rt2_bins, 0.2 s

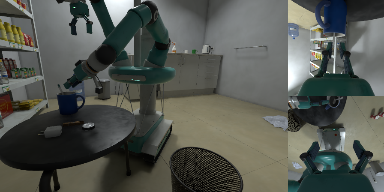R 475 -94 841, 0 0 -100, 0 -100 0, 96. L 604 -43 610, 5 -84 -53, 100 7 -1, 22. Camera 989 493 709, -88 -41 -25, -42 91 1

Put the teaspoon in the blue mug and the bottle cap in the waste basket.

0 128 128 128 128 128 128 0 137 152 125 151 134 144 91
